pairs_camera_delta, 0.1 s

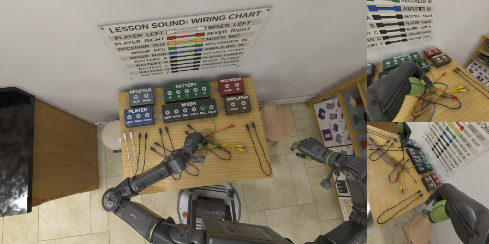R 490 130 878, -1 21 98, -67 -72 15, 6, tips 15 32 124, 15 62 126, 6 43 74, -10 40 66, -22 39 60. L 108 99 956, 61 20 76, -5 98 -22, 0, tips 12 -42 125, 17 -52 126, 7 -45 65, -10 -43 58, -22 -41 52. Base. Camera 1965, 0 -21 -98

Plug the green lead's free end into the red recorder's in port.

R: position x=+0 y=+2 z=-1 thumb thumb_x=+0 thumb_y=+0 thumb_z=+0 index index_x=+0 index_y=+0 index_z=+0 middle middle_x=+0 middle_y=+0 middle_z=+0 little little_x=+0 little_y=+0 little_z=+0 | L: position x=+0 y=+2 z=-1 thumb thumb_x=+4 thumb_y=-8 thumb_z=-3 index index_x=+1 index_y=+9 index_z=-3 middle middle_x=+0 middle_y=+0 middle_z=+0 ring ring_x=+0 ring_y=+0 ring_z=+0 little little_x=+1 little_y=+0 little_z=+0 | base forward=+5 left=+0 turn_left=+0.0
